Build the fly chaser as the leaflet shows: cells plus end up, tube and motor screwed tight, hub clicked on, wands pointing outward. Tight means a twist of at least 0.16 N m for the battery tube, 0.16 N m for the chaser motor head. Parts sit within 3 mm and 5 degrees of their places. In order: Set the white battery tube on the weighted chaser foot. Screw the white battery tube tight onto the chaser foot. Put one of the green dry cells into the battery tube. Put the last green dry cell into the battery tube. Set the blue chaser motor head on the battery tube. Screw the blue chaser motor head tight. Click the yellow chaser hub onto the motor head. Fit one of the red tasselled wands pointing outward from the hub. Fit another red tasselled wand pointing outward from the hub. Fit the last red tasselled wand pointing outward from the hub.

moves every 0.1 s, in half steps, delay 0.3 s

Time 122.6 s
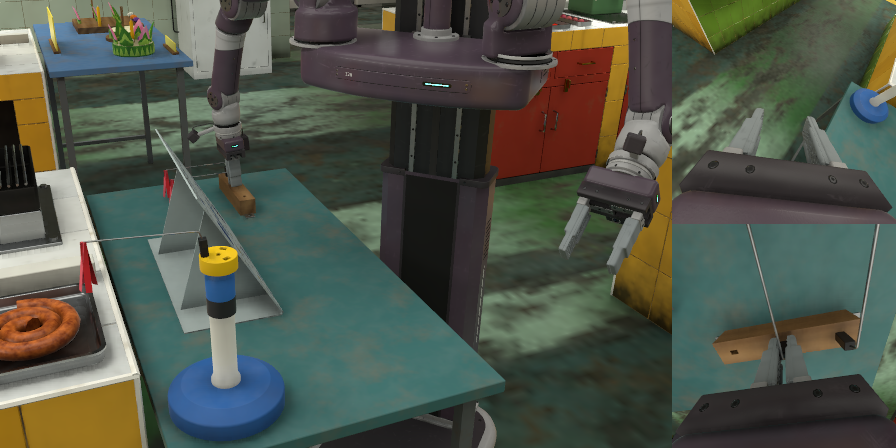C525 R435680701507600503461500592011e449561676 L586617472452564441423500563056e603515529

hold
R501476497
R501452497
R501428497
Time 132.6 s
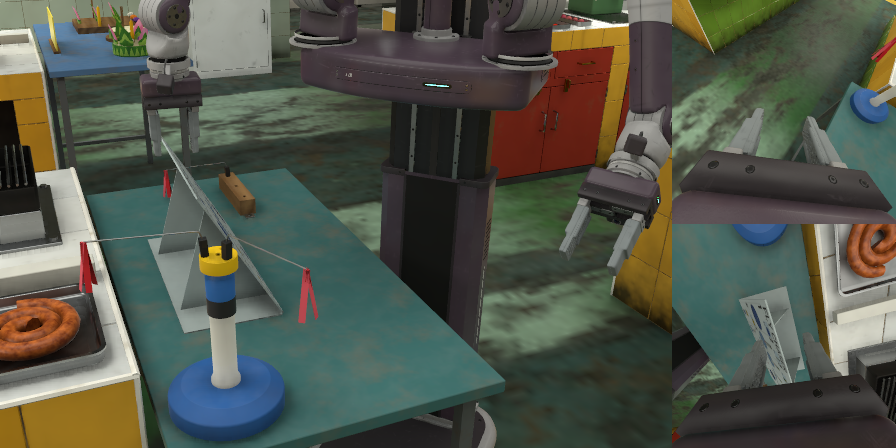C525 R431609559499600501404499471052e457491580 L586617472451564441423500563056e603515529

R472508615503534501500
R474510616504536500500
R479514616504538499500
R481516616504538499500
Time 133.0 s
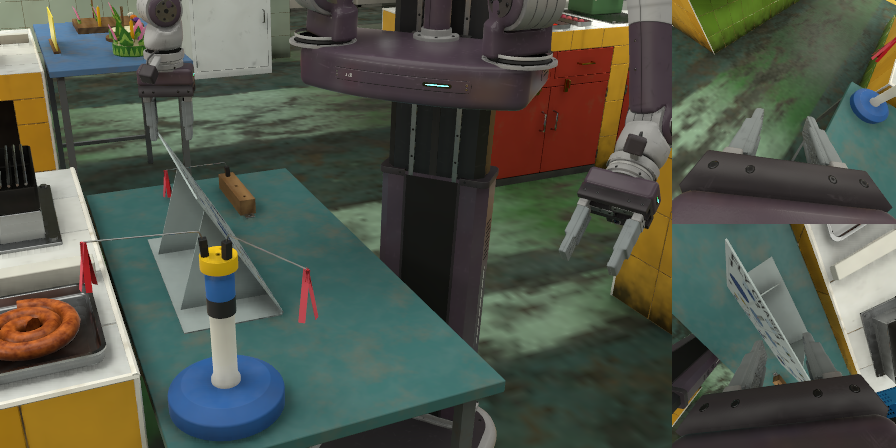C525 R425610582500600502400500495052e451490592 L586617472451564441423500563056e603515529

R483518615504536500500
R487520616504536500500
R491524614504536500500
R493526615504536500500
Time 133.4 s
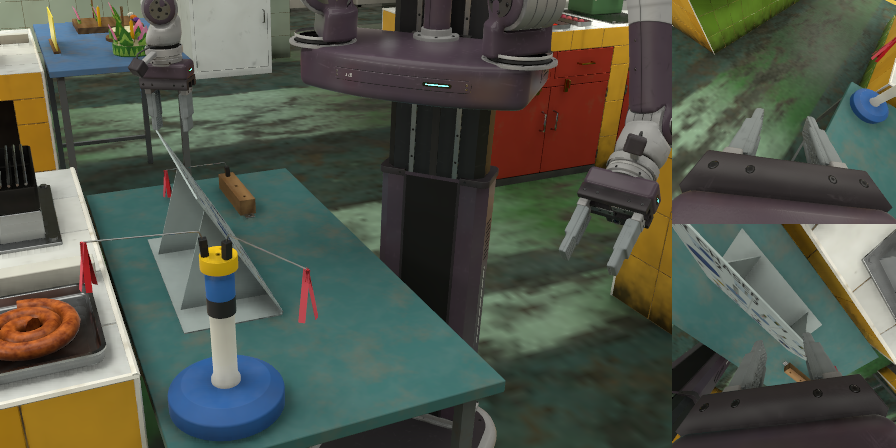C525 R420613605501600503402501521052e445491606 L586617472451564441423500563056e603515529

R495528615504534500500
R499532613504534500500
R500536611502532499500
R502538610502530499500
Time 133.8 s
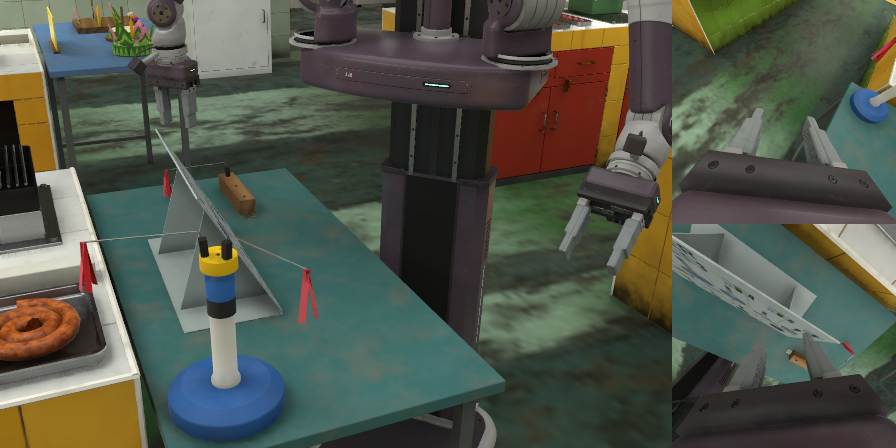C525 R418618629502600504411501545052e441496622 L586617472451564441423500563056e603515529

R504540609504528499500
R508544608504528500500
R509548605504526500500
R511552605504524500500
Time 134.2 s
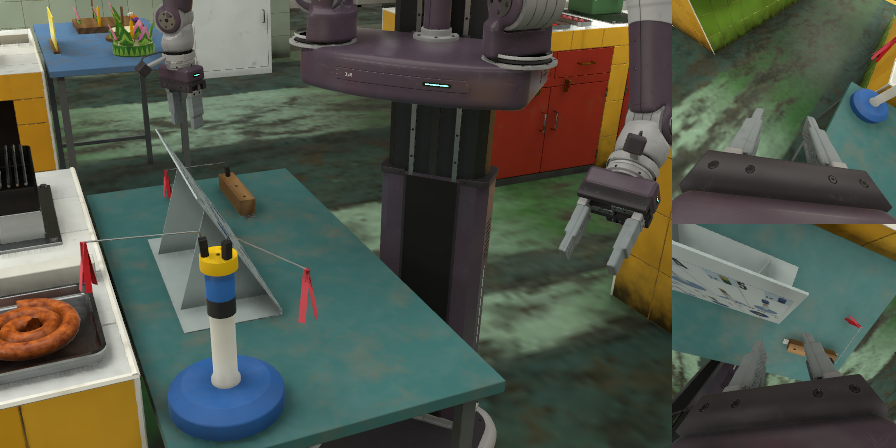C525 R419626651504600503423501564052e439503638 L586617472451564441423500563056e603515529

R512556602502522499500
R515560599502520499500
R514562597504520500500
R516562596504518500500
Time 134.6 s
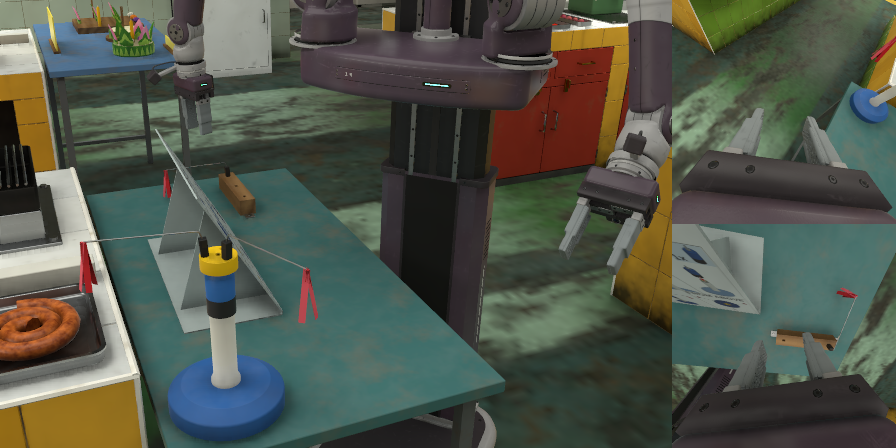C525 R421636673505600503436501577052e440514653 L586617472451564441423500563056e603515529

R516564594502518499500e513576564 Le498500501
R516564594502518499500
R516566590503516501500
R515562586504516500500
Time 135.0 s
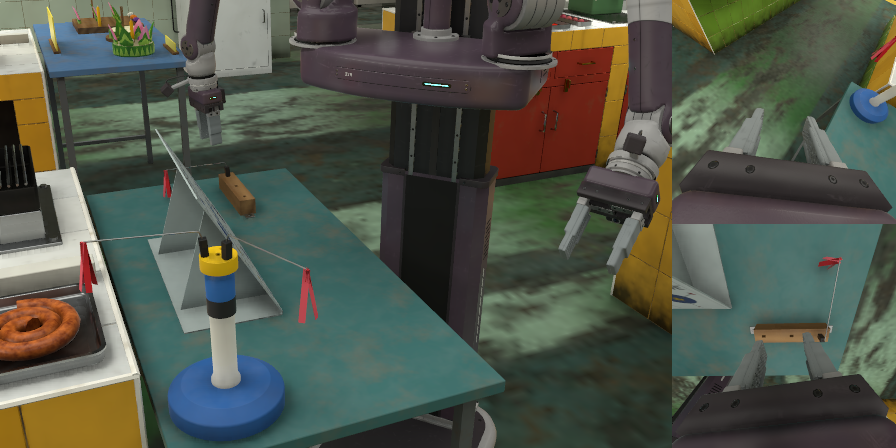C525 R423649693506600503447501585052e443529667 L586617472451564441423500563056e603515529

R515554575504514500500
R511542560503510501500
R507528538503506501500
hold
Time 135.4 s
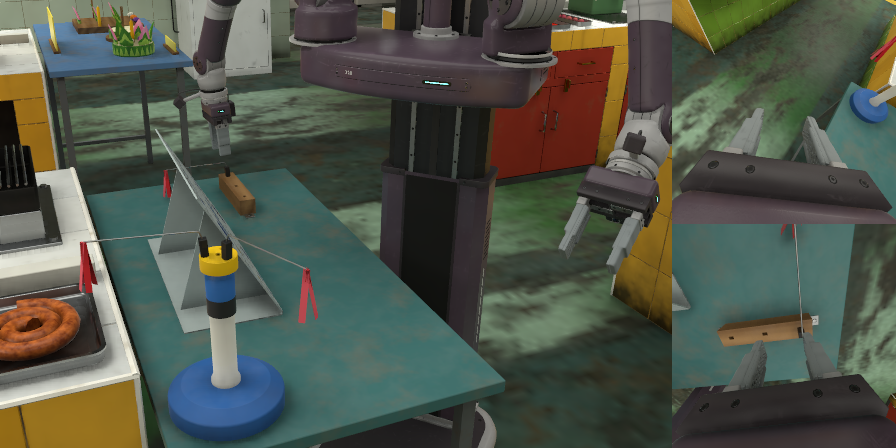C525 R426662711507600502458501591052e447547677 L586617472451564441423500563056e603516529

R500502504
hold
hold
hold
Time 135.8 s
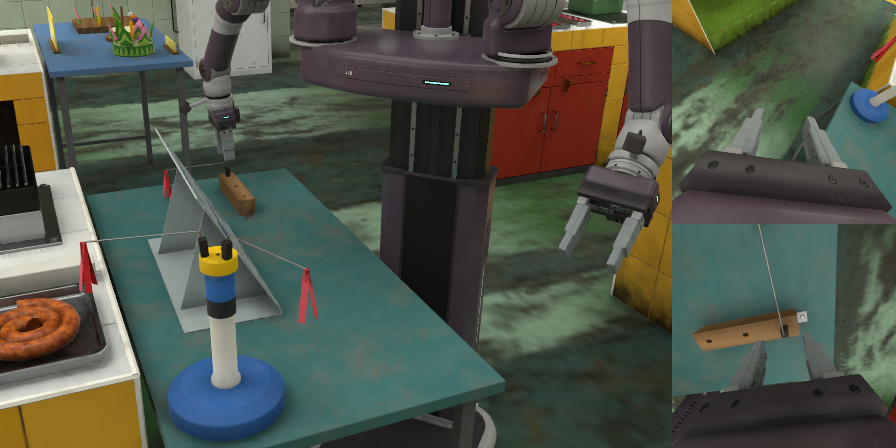C525 R428667718507600502461501592052e451559679 L586616472452564441423500563056e603515529

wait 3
R501498497
R502498495
hold
hold
R501498497
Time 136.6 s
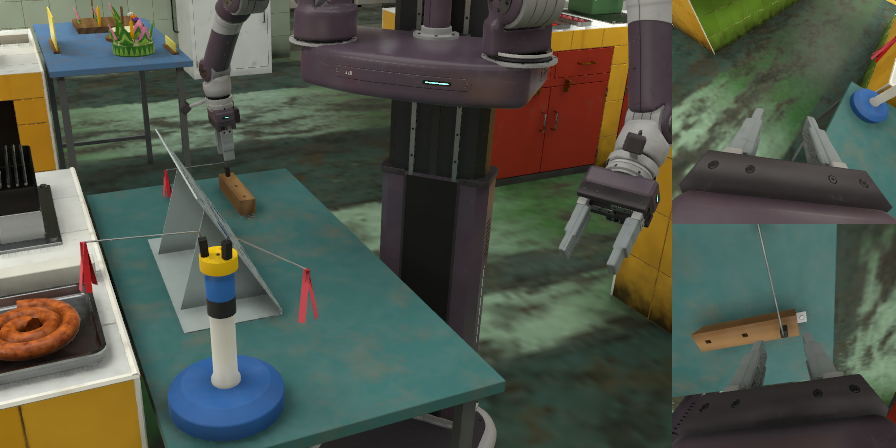C525 R428667718507600503461500592052e451559679 L586617472452564441423500563056e603515529

hold
R502500499
R500522500
R500550500
R500562500
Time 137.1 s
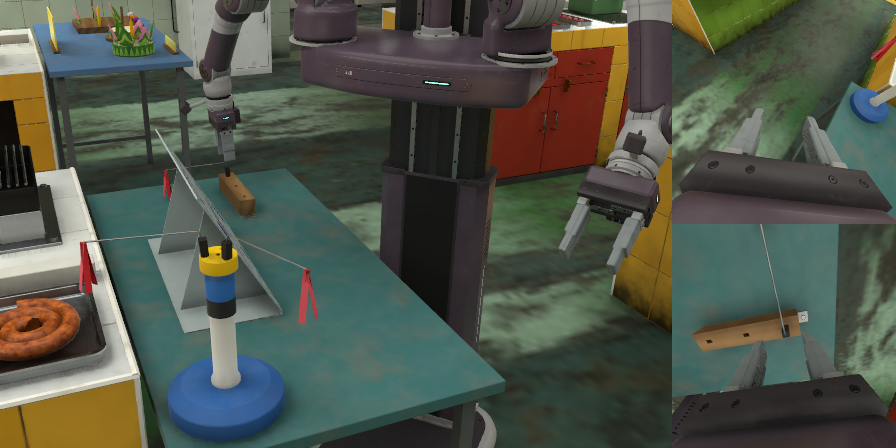C525 R428667717507600503461500592052e450558679 L586617472452564441423500563056e603515529

R499554503
R499534503
R500514500
R500500500503498501500
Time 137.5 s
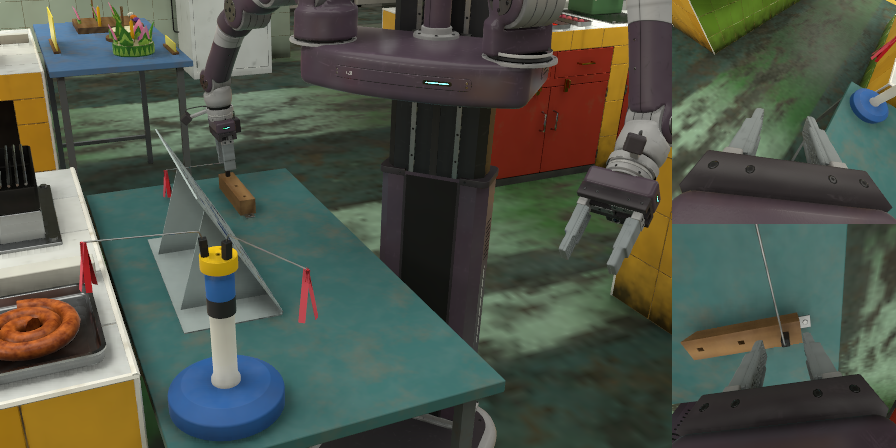C525 R428675718507600502461501592052e452569677 L586617472452564441423500563056e603515529

R502498499500498500460
R502498499500500500460
R499500498500500500463
R499500498
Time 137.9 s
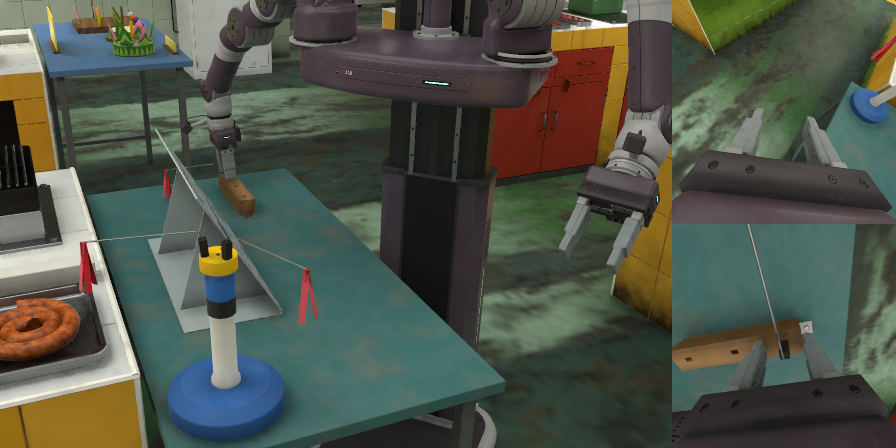C525 R428680718507600503461500592052e453576675 L586617472452564441423500563056e603515529

hold
hold
hold
hold
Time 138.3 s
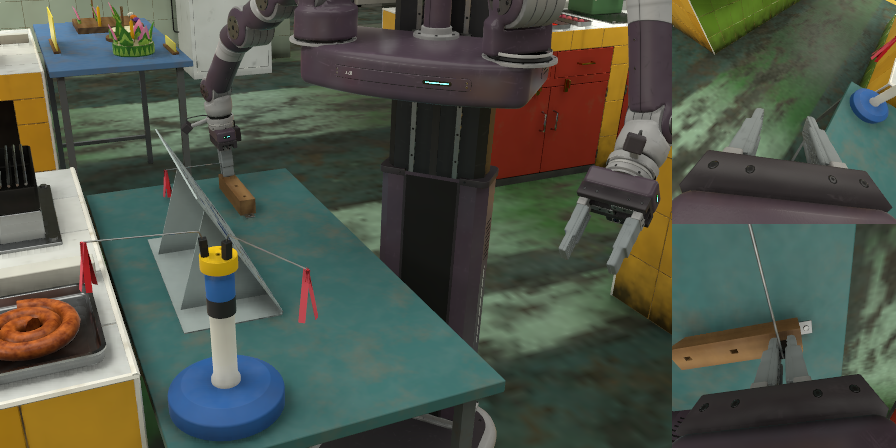C525 R428680718507600503460500592011e453576675 L586617472452564441423500563056e603515529

R499476498
R499450498
R500422500
R501408497
R500394494500498500500
R498386484497494499500
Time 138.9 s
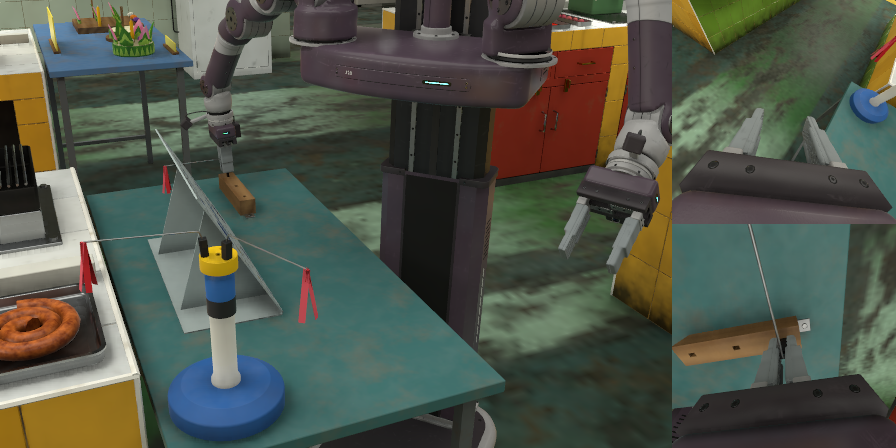C525 R427676718507600503460500592011e452569677 L586616472452564441423500563056e603515529

R495386468497488499500
R490390450497482499500
R488400432497476499500
R486406422497472499500
